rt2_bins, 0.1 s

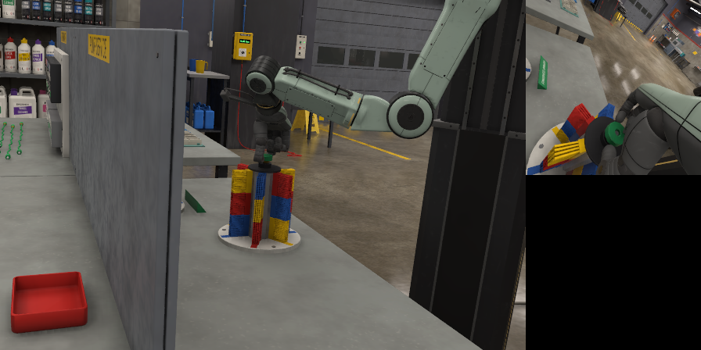R 167 -476 213, 0 0 -100, -96 -27 0, 28, tips 22 24 129, 22 89 131, 8 52 88, -13 48 78. Base. Camera 1351 322 510, -81 -55 -23, -57 82 7

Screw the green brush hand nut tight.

0 128 128 128 128 128 159 193 128 128 128 128 128 128 128 128 128 128 128 129 128 128 128
